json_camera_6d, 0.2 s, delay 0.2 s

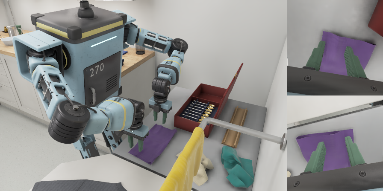R -34 231 984, 3 86 50, -86 -24 46, 39. L 87 129 1154, 2 86 51, 85 25 -46, 39. Base. Camera 750, -2 -86 -50
{"right": {"position": [-0.034, 0.231, 0.984], "rotation": [-0.516, 0.444, -0.732, -0.856, -0.235, 0.461], "gripper": 0.039}, "left": {"position": [0.087, 0.129, 1.154], "rotation": [0.520, -0.443, 0.730, 0.854, 0.251, -0.456], "gripper": 0.039}, "base": [0.000, 0.000, 0.000]}

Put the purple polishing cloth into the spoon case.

{"right": {"position": [-0.034, 0.223, 0.972], "rotation": [-0.516, 0.444, -0.733, -0.856, -0.237, 0.459], "gripper": 0.039}, "left": {"position": [0.088, 0.127, 1.151], "rotation": [0.427, -0.472, 0.771, 0.904, 0.203, -0.376], "gripper": 0.039}, "base": [0.000, 0.000, 0.000]}
